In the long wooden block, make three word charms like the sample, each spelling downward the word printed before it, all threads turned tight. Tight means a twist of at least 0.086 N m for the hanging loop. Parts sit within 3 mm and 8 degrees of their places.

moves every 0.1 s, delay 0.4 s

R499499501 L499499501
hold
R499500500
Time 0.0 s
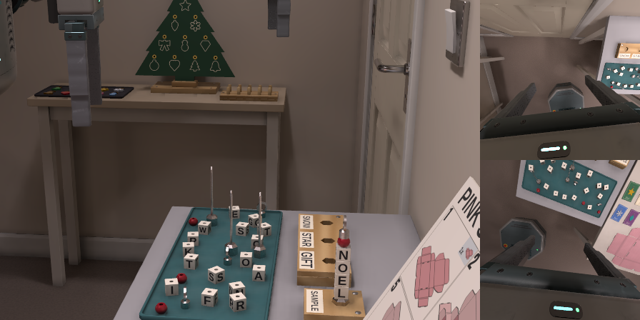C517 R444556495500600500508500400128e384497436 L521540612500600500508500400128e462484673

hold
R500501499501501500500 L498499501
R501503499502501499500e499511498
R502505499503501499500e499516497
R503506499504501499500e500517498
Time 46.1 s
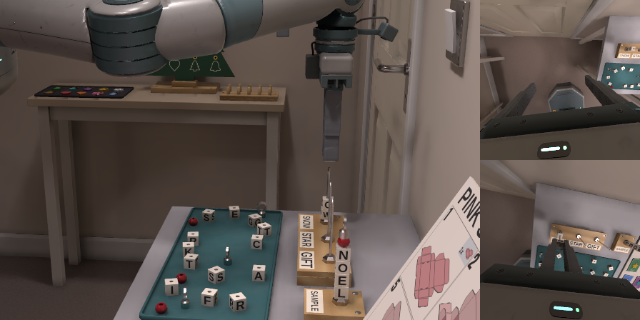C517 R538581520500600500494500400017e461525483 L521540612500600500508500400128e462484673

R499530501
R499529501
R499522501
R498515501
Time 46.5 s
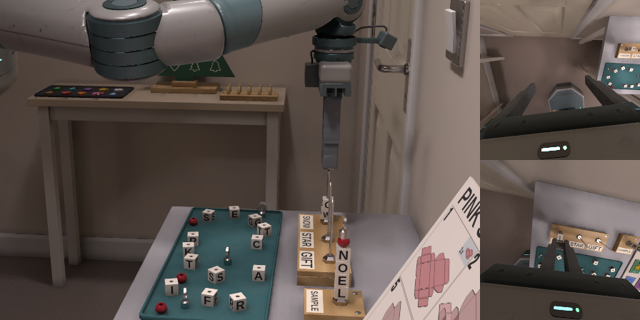C517 R537585520500600500494500400017e461527483 L520540612500600500508500400128e462484673

R499507501
hold
hold
hold
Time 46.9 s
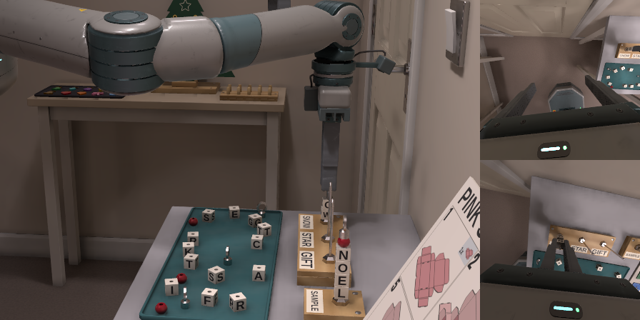C517 R537594520500600500494500400017e460532483 L521540612500600500508500400128e462484673

hold
R498499500500500500511
hold
hold
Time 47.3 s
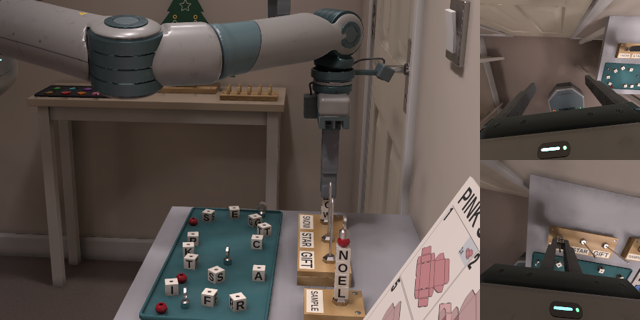C517 R538597520500600500494500400017e460533483 L520540612500600500508500400128e462484673

R499498501
R498492501
R496482501
R483478503500502500500
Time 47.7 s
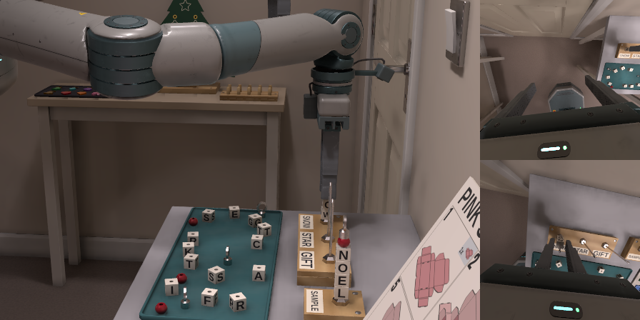C517 R537597520500600500494500400028e460533483 L520540612500600500508500400128e462484673

R463483506500504500500
R445495509500507500500
R435507514500510500500
R433516517500512501500
R433521520500514501500
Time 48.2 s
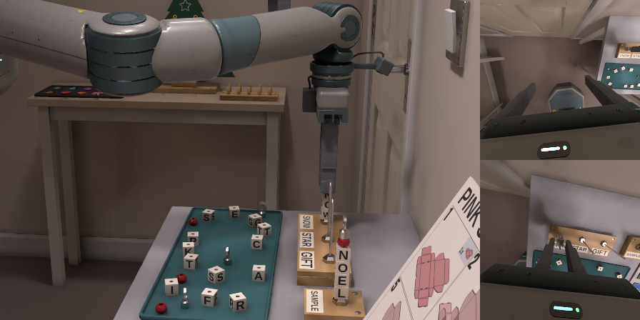C517 R536593520500600500494500400028e460531482 L521540612500600500508500400128e462484673

R434522520501514501500e479512480
R434522521501514501500e479512481
R439520518501513501500e483511486
R449517515501511501500e487510490
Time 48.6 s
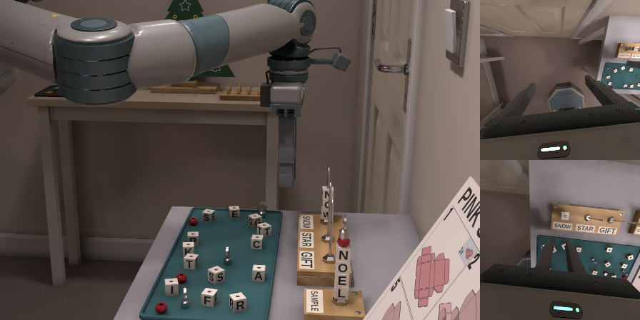C517 R518593524501600499484500401028e451533471 L520540612500600500508500400128e462484673

R464512511500508501500
hold
hold
hold
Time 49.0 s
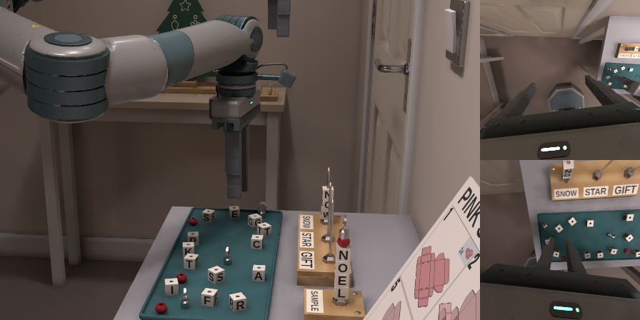C517 R497601530501600499469500405028e444537464 L520540612500600500508500400128e462484673

R498499501
hold
R498499501500500500496
R498499503
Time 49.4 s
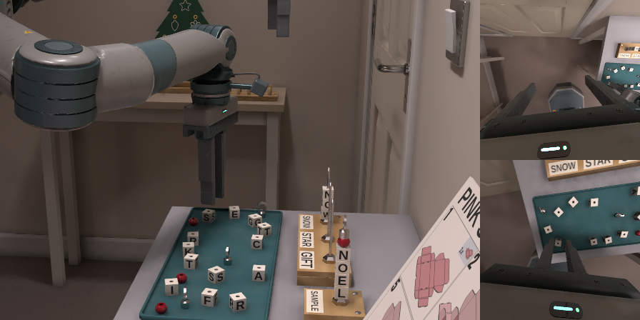C517 R488604533501600499462500407028e441538462 L520540612500600500508500400128e462484673

R498499505
R498499505
hold
hold
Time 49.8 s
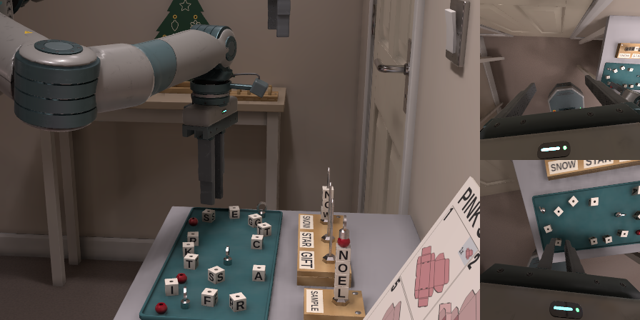C517 R488604533500600500462500407024e441538462 L520540612500600500508500400128e462484673

hold
R499506501
R499514501501500500500
R499520501
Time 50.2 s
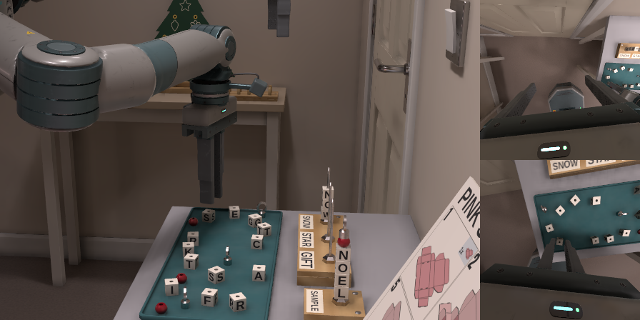C517 R488604534500600500462500407024e442539463 L520540612500600500508500400128e462484673

R499521501
R499517500
R499512501
R499507501
hold
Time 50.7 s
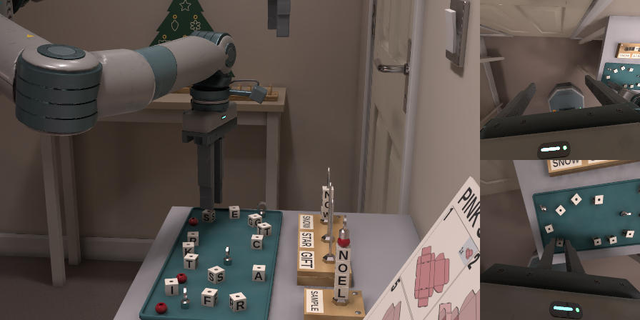C517 R488608534500600500462500407024e441540463 L520540612500600500508500400128e462484673

hold
R499499500499500500476
hold
hold
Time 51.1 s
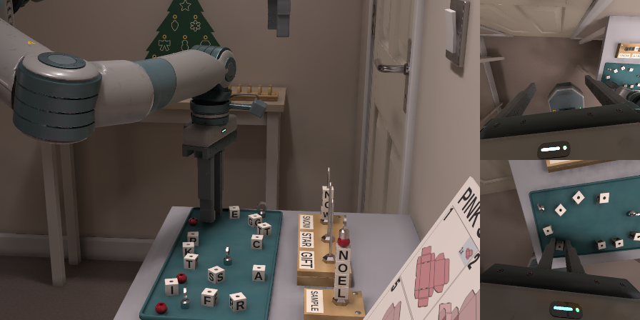C517 R488613534500600501462500407024e441543463 L520540612500600500508500400128e462484673

hold
hold
hold
R499488501
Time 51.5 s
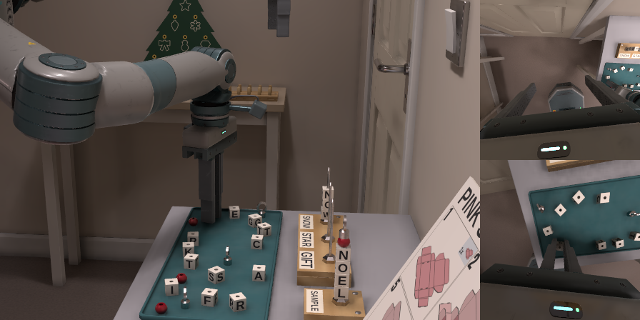C517 R488613534500600500462500407017e441543463 L520540612500600500508500400128e462484673

R502477500
R516466497500497500500
R531462493500494500500
R545462489500491500500
R552465487500490500500
R555467486500490499500
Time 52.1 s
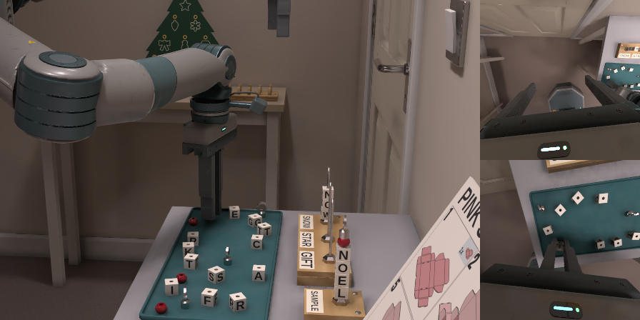C517 R488611534500600500462500407017e441542463 L521540612500600500508500400128e462484673

R556467485500490499500
R556467485500489499500
R556467485500489499500
R557469485499489499500
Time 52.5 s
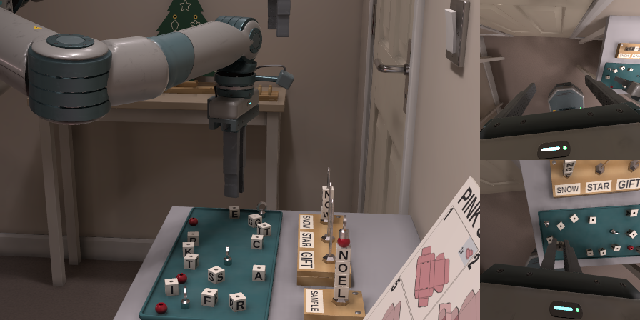C517 R500599530499600500470500405017e446536466 L521540612500600500508500400128e462484673

R556471486499490499500
R549478487499491499500
R538485490499493498500
R523492494
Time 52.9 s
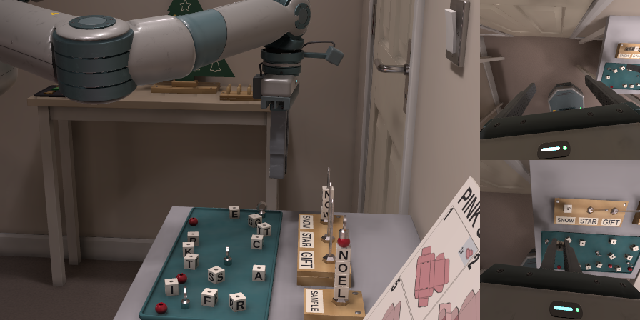C517 R519589525499600501482501402017e453531472 L520540612500600500508500400128e462484673

hold
hold
hold
hold
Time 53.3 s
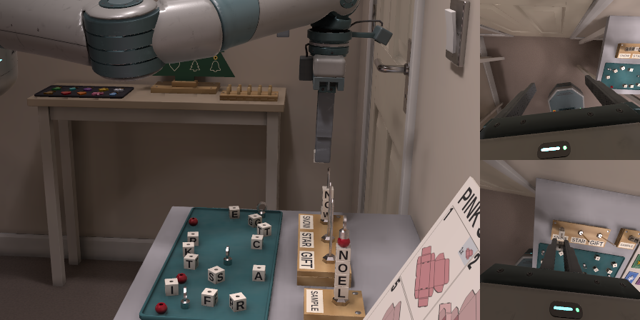C517 R536581521499600501492501400017e461525482 L521540612500600500508500400128e462484673

R498504501
R498508501
R498512501
R499514501
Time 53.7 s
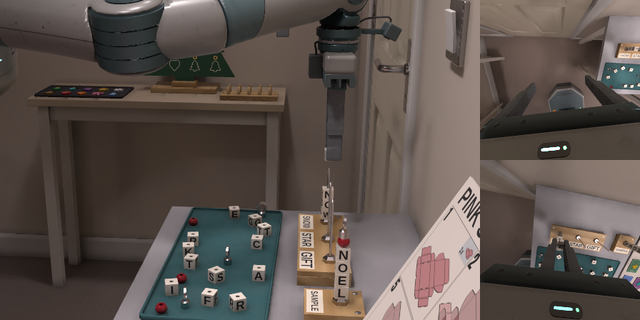C517 R539580520500600500494500400017e462525484 L520540612500600500508500400128e462484673

R499519501
R499524501
R498524501
R498519501
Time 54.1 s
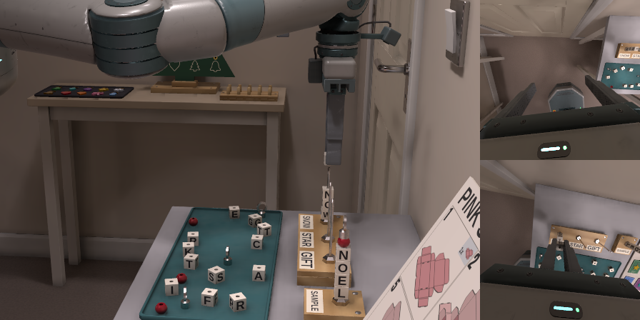C517 R539583520500600500494500400017e462526484 L520540612500600500508500400128e462484673

R499510501500500500500
hold
hold
hold
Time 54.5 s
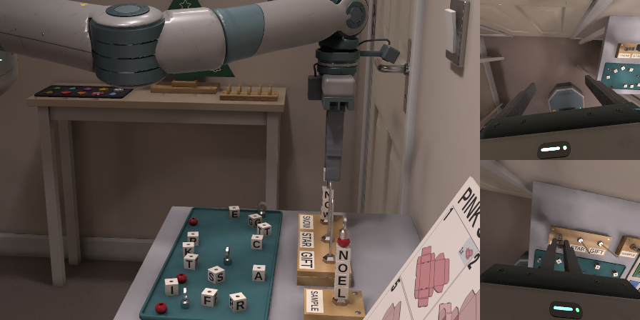C517 R539590520500600500494500400017e461529484 L520540612500600500508500400128e462484673

hold
R499500501500500500511
hold
hold
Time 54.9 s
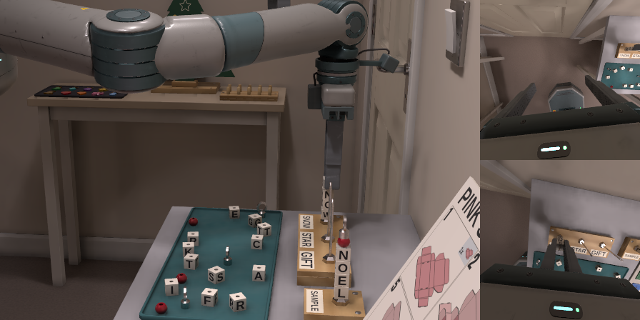C517 R539593520500600500494500400017e461531484 L520540612500600500508500400128e462484673

hold
R497492501
R496482500
R484478502
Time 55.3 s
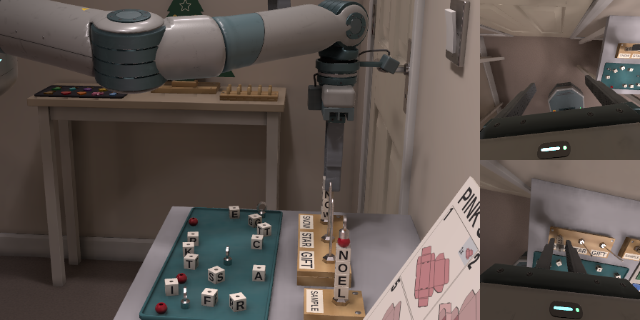C517 R539593520500600500494500400028e461531484 L521540612500600500508500400128e462484673

R465482504
R447494507
R437506508500501500500
R434515510
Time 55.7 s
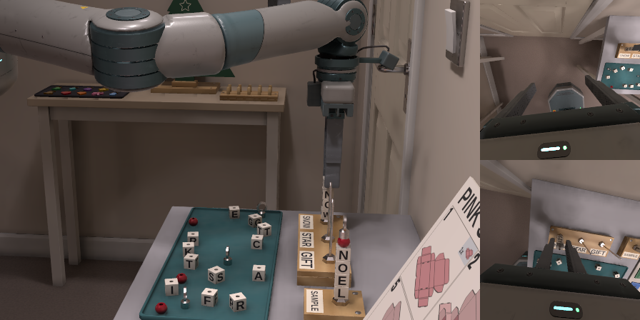C517 R538590520500600500494500400028e461530484 L521540612500600500508500400128e462484673

R434520511
R434522512500501501500
R434523512e474508475
R434523512501502501500e475508478
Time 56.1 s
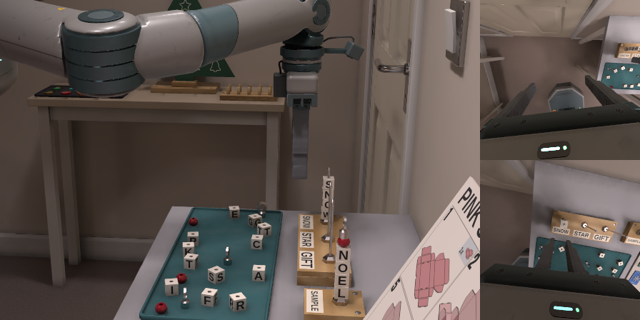C517 R523589522501600500493500400028e454530474 L520540612500600500508500400128e462484673

R433523511
R439521511
R449517509
R465511507
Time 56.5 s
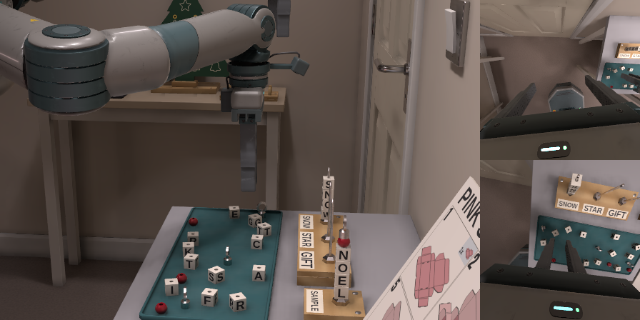C517 R502596525501600499492499400028e445534464 L521540612500600500508500400128e462484673

R480506504500501501500
hold
hold
hold
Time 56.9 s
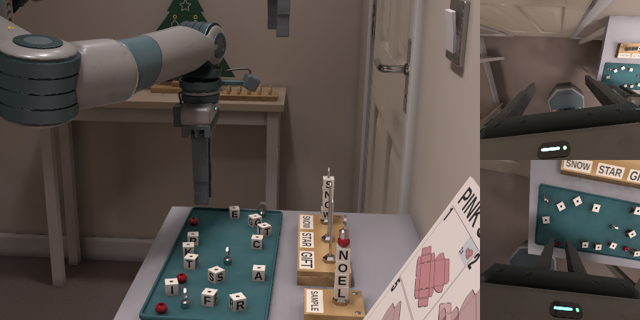C517 R483603528501600500491500400028e437536458 L520540612500600500508500400128e462484673

hold
R499506501500499500497
R499513501
R499519501
R499519501500500500500
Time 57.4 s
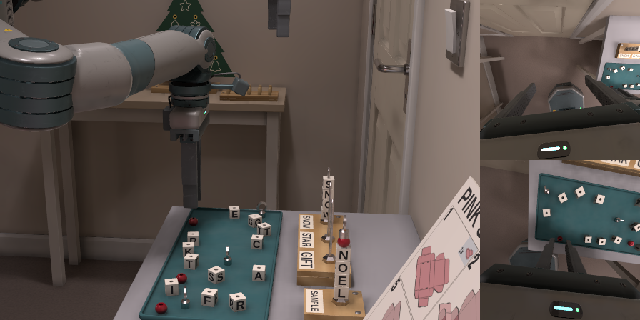C517 R480604529500600500490500400028e435537457 L521540612500600500508500400128e462484673

R499516501
R499512501
R499507501
hold
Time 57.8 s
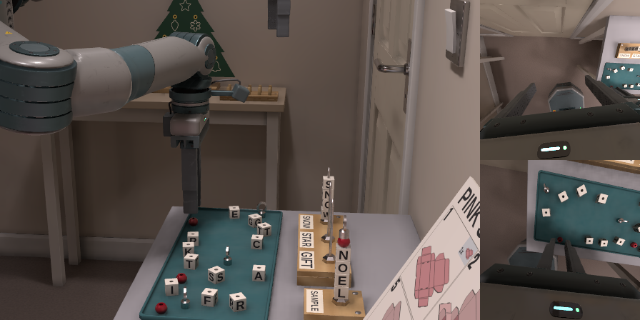C517 R480608529500600500491500400025e435539457 L520540612500600500508500400128e462484673

hold
R499499501500500500475
hold
hold
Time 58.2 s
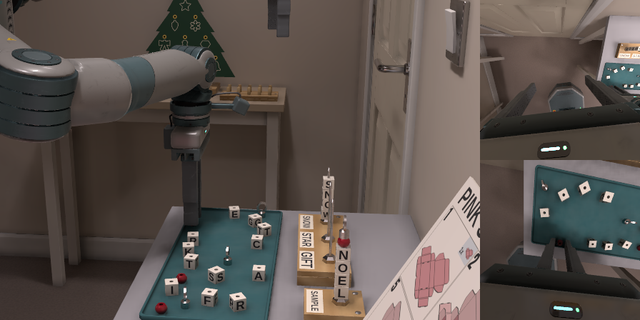C517 R480612529500600500491500400025e435541457 L520540612500600500508500400128e462484673

hold
hold
hold
R508493499
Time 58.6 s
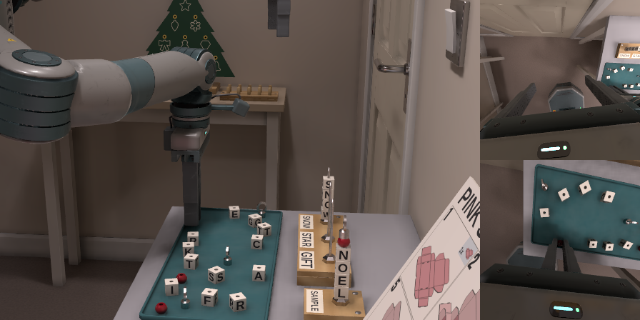C517 R480613529500600500491500400015e435541457 L520540612500600500508500400128e462484673

R519487498
R534477495
R546470494
R553465492
R556463492
R556463492
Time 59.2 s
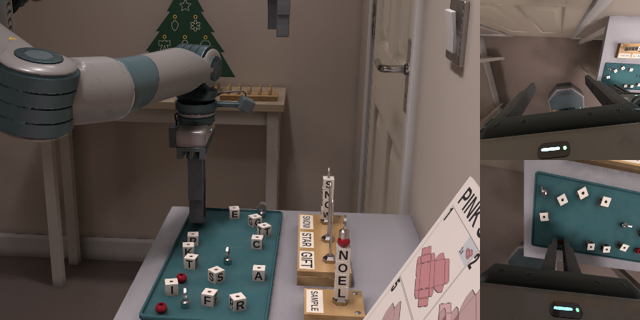C517 R483611529500600500491500400015e435540458 L520540612500600500508500400128e462484673

R556462492
R557462492
R556463492
R557464492
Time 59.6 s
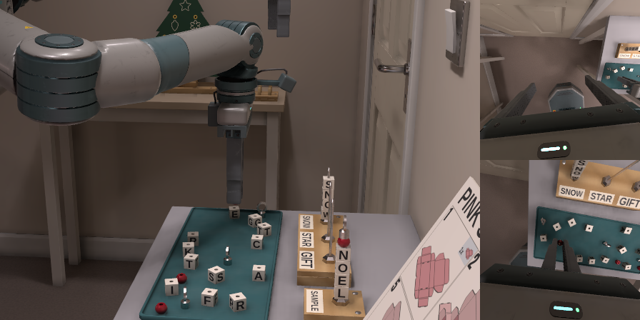C517 R501600526499600501491501400015e442537462 L521540612500600500508500400128e462484673

R556467492
R549474493
R539483494
R524491497
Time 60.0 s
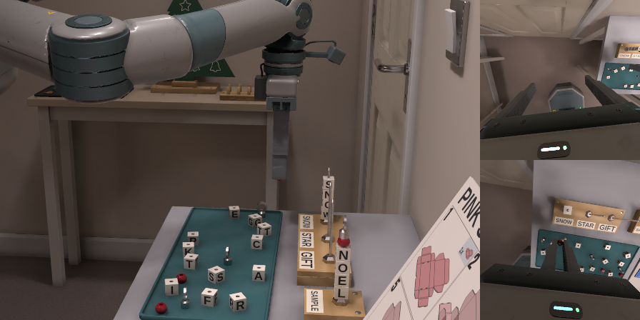C517 R519588523499600501491501400015e451531470 L521540612500600500508500400128e462484673

hold
R503498500
hold
hold
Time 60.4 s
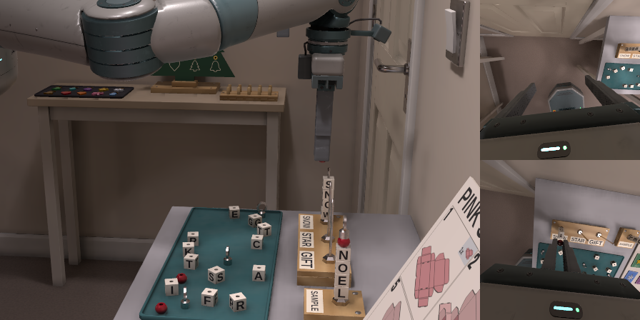C517 R535580520499600501491501400015e460526481 L521540612500600500508500400128e462484673

hold
R499503501
R498507501
R498510501
R498511501
